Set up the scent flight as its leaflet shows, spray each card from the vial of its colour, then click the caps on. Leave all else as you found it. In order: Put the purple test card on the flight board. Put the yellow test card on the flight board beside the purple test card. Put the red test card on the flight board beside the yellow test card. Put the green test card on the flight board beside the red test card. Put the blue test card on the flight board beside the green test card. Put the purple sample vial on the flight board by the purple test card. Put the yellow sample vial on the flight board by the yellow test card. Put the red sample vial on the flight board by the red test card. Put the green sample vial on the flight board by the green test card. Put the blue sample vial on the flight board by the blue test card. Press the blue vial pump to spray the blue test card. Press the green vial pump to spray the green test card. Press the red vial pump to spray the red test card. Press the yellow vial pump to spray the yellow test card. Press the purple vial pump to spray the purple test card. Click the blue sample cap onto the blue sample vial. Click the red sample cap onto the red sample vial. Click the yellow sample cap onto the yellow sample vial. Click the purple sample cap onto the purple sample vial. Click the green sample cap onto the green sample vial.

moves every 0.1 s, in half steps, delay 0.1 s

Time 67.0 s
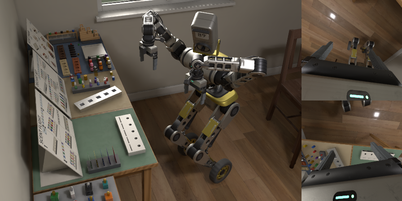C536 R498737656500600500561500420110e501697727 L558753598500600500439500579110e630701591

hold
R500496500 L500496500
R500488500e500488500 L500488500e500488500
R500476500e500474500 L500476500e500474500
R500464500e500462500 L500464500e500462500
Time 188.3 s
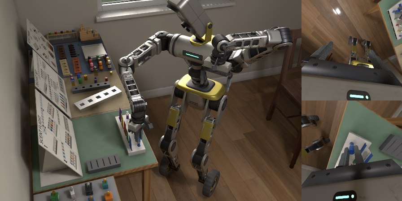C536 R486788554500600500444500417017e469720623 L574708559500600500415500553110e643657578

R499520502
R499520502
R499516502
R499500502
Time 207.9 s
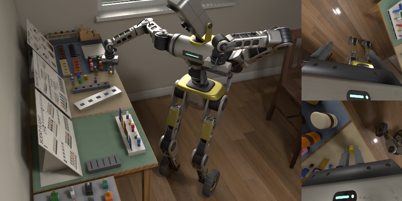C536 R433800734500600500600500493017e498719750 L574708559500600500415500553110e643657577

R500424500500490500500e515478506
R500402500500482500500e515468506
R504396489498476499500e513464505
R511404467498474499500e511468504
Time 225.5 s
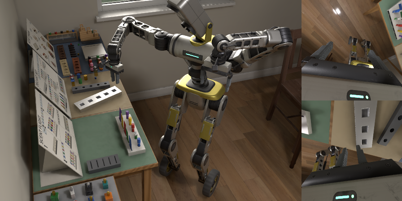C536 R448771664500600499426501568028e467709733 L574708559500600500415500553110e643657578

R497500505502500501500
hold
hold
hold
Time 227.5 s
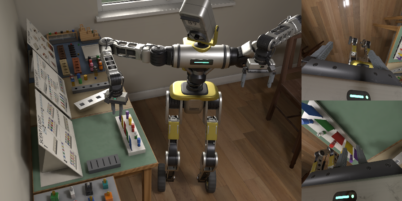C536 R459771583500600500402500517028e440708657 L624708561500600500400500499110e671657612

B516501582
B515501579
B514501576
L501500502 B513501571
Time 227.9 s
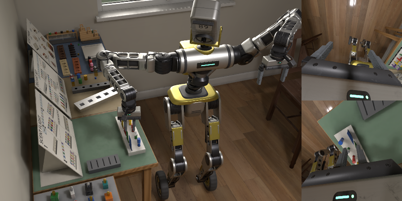C536 R478771552500600500400500493028e442708619 L643708571500600500403500475110e677657632

B512501566
B511501560
B510501553
B508500545
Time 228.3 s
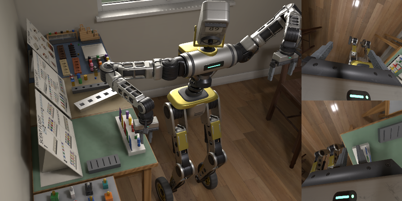C536 R498771532500600500403500474028e450708590 L656708581500600500410500457110e678657649

R498500500 B507500537
L498500498 B505500529
R498500502 B504500520
B502500510
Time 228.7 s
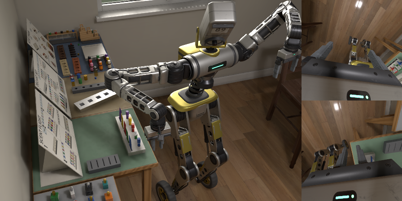C536 R510771523500600500407500464028e458708573 L662708588500600500414500448110e677657658

B499500503
R498500500 B492500500
B483500499
L498498502 B474500499
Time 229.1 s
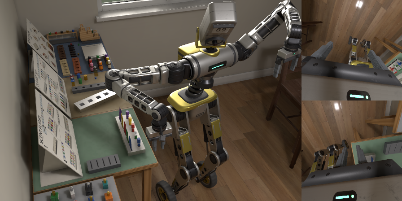C536 R510772524500600500407500463028e458708572 L662709590500600500415500447110e676657660

B466500500
B459500500
B452500499
B445500499
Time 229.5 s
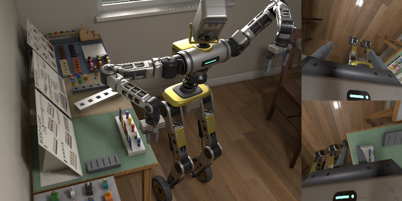C536 R502771537500600500407500464028e451708584 L654708603500600500415500447110e669657672

B440500499
B435500499
B432500499
B430500499
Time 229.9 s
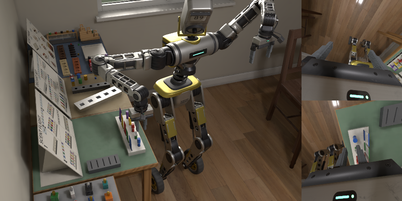C536 R488771559500600500407500464028e438708606 L640708625500600500415500448110e656657693

B429500498
B429500498
B430500499
B432500499
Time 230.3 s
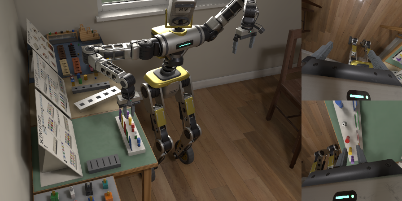C536 R471771586500600500407500464028e422708632 L624708651500600500414500448110e640657718

B435500499
B439500499
B445500499
B451500499
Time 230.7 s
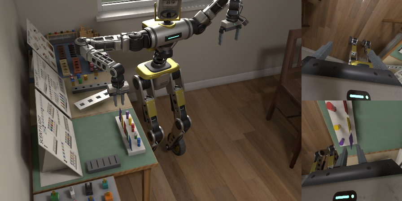C536 R457771609500600500406500465028e407708657 L609708674500600500414500448110e626657742

B458500499
B465500499
B473500500
B482500500
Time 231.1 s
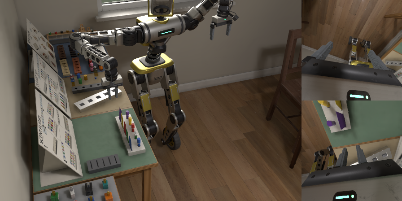C536 R447771624500600500406500465028e397708673 L600708688500600500414500449110e616657758

B491500500
B499500496
B503500488
B506500477
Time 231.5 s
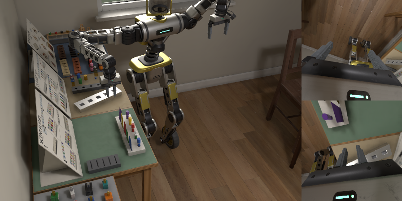C536 R445771627500600500406500466028e394708678 L599708690500600500414500449110e614657761

B509500465
R498500502 B512500454
B514499444
L498500498 B516499436
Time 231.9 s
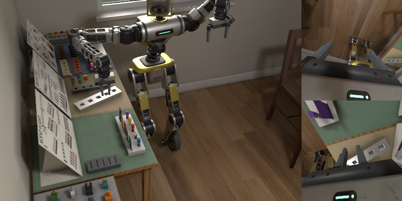C536 R435771632500600500403500476028e391708686 L595708677500600500409500459110e618657748

B518499429
B519499425
R500500500 B520498422
B520498420
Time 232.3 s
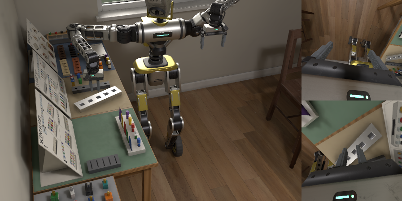C536 R418771642500600500400500498028e387708704 L584708652500600500402500480110e621657718

B520499421
B519499424
R500500500 B518499428
B517499433
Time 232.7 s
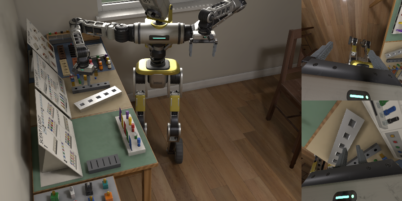C536 R403771658500600500402500521028e386708725 L566708629500600500400500503110e617657685

B515499441
B513499451
B510499461
B507500472
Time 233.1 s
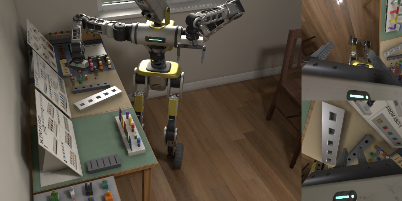C536 R394771671500600500407500537028e389708741 L550708616500600500402500519110e609657660

R502500499 L503500500 B504500484
hold
hold
hold
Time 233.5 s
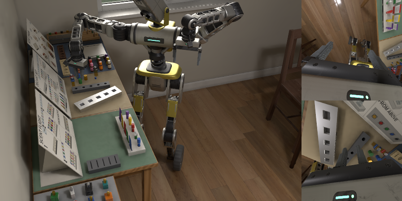C536 R392771674500600500409500540028e391708746 L546708613500600500403500523110e606657653

hold
hold
R500504500 L500504500
R500514500e500514500 L500514500e500514500
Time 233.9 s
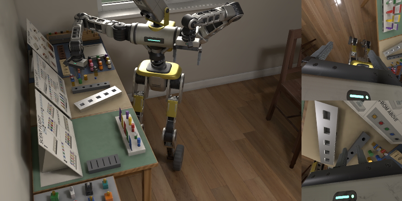C536 R392772674500600500408500540028e391708746 L547708613500600500403500523110e606657653

R500530500e500532500 L500532500e500532500
R500544500e500544500 L500544500e500544500
R500550500e500544500 L500548500e500546500
R500548500e500544500 L500546500e500544500
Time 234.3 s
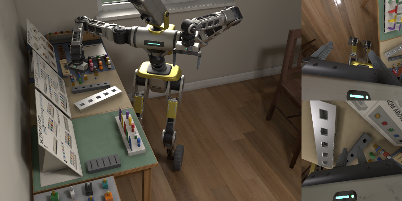C536 R392779674500600500408500540028e391714746 L546716613500600500403500523110e606662653

R500536500e501544501 L500536500e499542501
R500518500e501528501 L500520500e499526501
hold
hold
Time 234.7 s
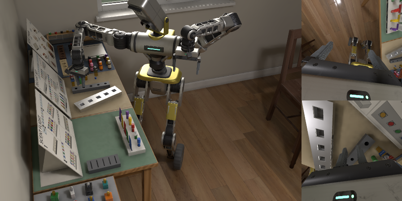C536 R392785674500600500408500540028e391722746 L547722613500600500403500523110e606671653

hold
hold
hold
E488498
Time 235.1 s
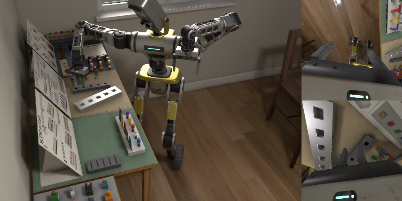C536 R392785674500600500408500540028e391722746 L546722613500600500403500523110e606670653

E466492
E445487
E440486
E456490
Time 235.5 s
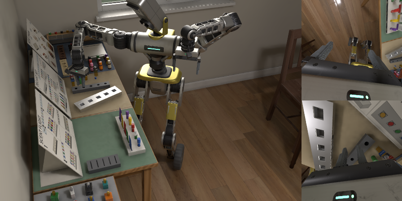C536 R392785674500600500408500540028e391722746 L546722613500600500403500523110e606670653

hold
hold
hold
hold
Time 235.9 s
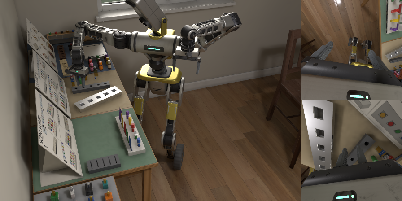C536 R392785674500600500408500540028e391722746 L546722613500600500403500523110e606670653

hold
hold
R496472509500496500500
R491442521500492500500
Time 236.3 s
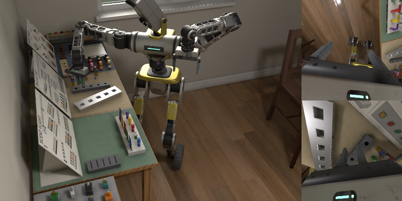C536 R392785674500600500408500540028e391722746 L546722613500600500403500523110e606670653

R484422532500488500500
R474416543500486500500e525508535
R457424555501484498500e528510537
R443440566501482498500e533496541
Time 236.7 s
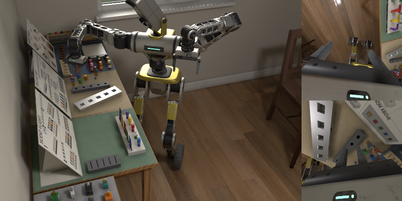C536 R388768682500600499405500531028e395722752 L547722613500600500403500523110e606671653

R431460570501482498500e536468540
R424474572502482501500e535462535
R421480573502482501500e530464527
R419480574500482500500e525472521
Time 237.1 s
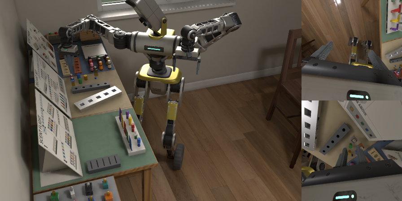C536 R373760697500600500402500518028e402718761 L547722613500600500403500523110e606671653

R419480574500482500500e516482513
R418482571501482503500
R413486560502482501500e494486491
R406488549502482501500e479478474
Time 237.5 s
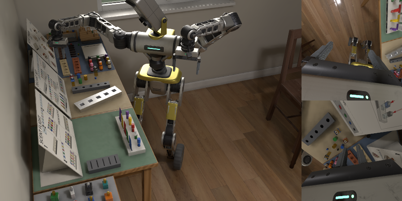C536 R356756712500600500400500506028e405714763 L546722613500600500403500523110e606670653

R398490529502484501500
R391494510501488503500
R391500488501490503500
R394502476502492501500
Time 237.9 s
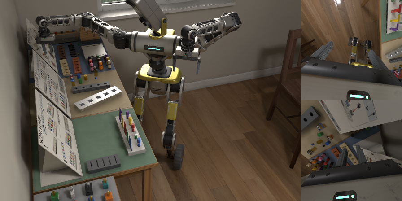C536 R334754718500600500400500495028e398711754 L547722613500600500403500523110e606670653

R410504473502492501500
R432506477
R457504486
R479506491502498501500
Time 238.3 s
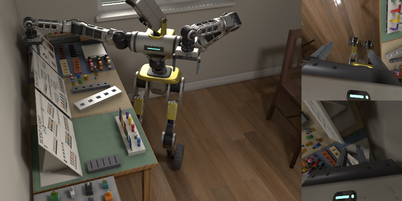C536 R317754713501600500400501491028e385715733 L546722613500600500403500523110e606670653

hold
R497502498
hold
hold
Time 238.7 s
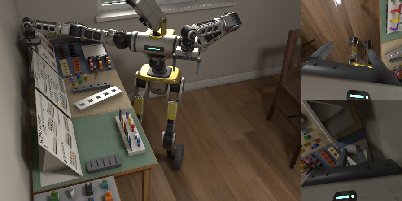C536 R315755713500600500400500490028e383717727 L547722613500600500403500523110e606670653

hold
R498514499
R497530498498498499500
R497538501
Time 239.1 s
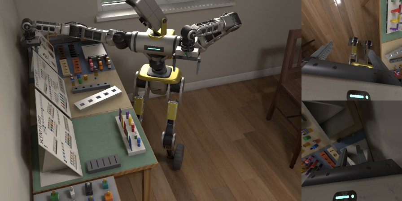C536 R315758712500600500401500489028e383718728 L547722613500600500403500523110e606670653

R497540501500498500500
R497540501500496500500
R497538501
R497536501499498502500
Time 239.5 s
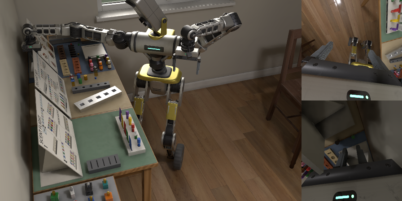C536 R314765712501600500401501487028e384718729 L547722613500600500403500523110e606670653

R497534501499498502500
R497534501500498500500
R496536499
R497536501500498500500
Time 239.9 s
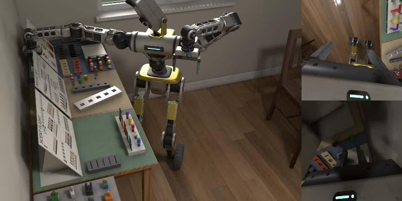C536 R314773712500600500401500486028e384718729 L547722613500600500403500523110e606670653

R497536501
R498538499497498501500
R498540499
R497542501498500499500
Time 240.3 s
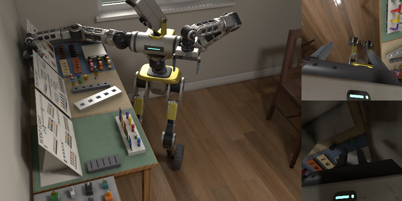C536 R313781712500600499401500485028e383720728 L546722613500600500403500523110e606670653

R497542501498500499500
R498542499497500501500
R499540502
R500538500498500499500
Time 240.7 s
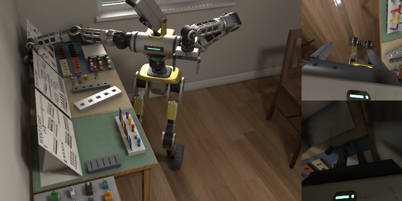C536 R313790712500600497401500485028e383722726 L546722613500600500403500523110e606670653

R498538499498500499500
R498536499
R500530500
R500522500
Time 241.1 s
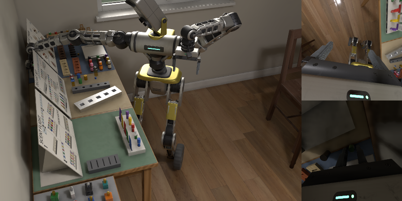C536 R312798712501600496401500485028e382726722 L546722613500600500403500523110e606670653

R500514500
hold
hold
R500500500
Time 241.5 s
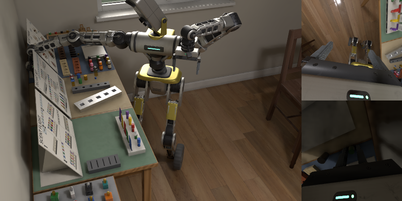C536 R312800712501600496401500485028e382728721 L546722613500600500403500523110e606670653

R500500500500500500472
hold
hold
hold
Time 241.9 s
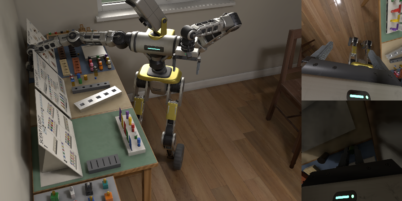C536 R313800712501600496401500485017e382728721 L546722613500600500403500523110e606670653

hold
hold
R500488500
R500472500
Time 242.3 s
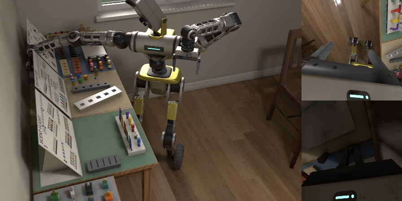C536 R313800713501600496401500485017e382728721 L546722613500600500403500523110e606670653

R500456500
R501448498500500500500
R503442499503500499500
R503440499504500501500
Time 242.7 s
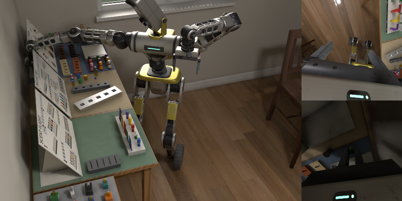C536 R313791712501600497401500485017e382724724 L546722613500600500403500523110e606670653

R503440499
R503440502503500499500
R504440501503502499500
R504440498e503498509
